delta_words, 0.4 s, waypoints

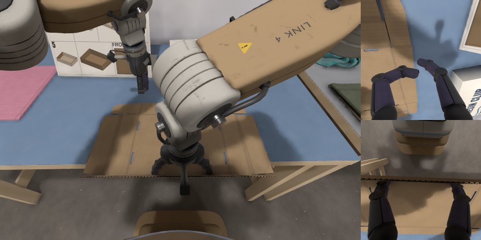R 4 417 149, 0 100 0, -100 0 -1, 126, tips 0 -74 146, 0 74 147. L -122 367 435, -1 99 15, -1 -15 99, 0, tips 0 0 147, 0 -11 108. Base. Head 0 52. Camera 1235, 0 79 61, 100 0 0

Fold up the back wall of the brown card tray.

R down 1t500500500i500500500 L right 3 down 10 near 1 tipaway 0i500500500 B500500500
